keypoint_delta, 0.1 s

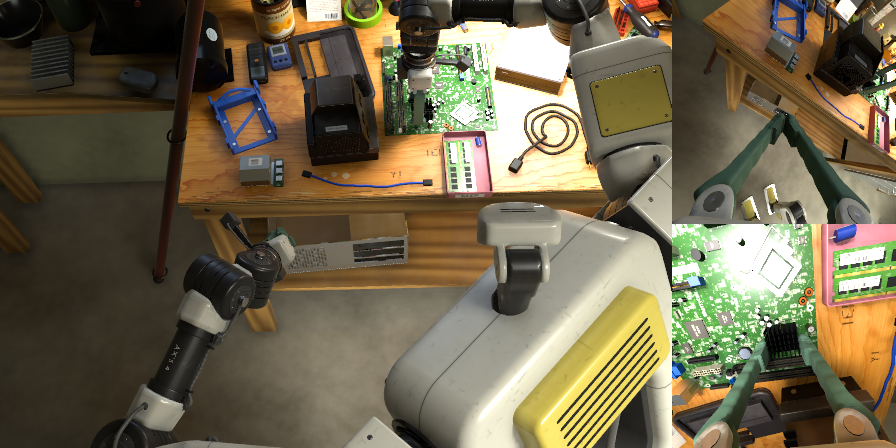R 91 1332 1061, 0 100 0, 1 0 -100, 45. L -198 1266 705, 5 71 70, 90 -33 27, 0. Camera 2258, -6 86 50, 100 7 0

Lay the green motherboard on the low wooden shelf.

R500492500500500491500500509 L500500500504498501496501498
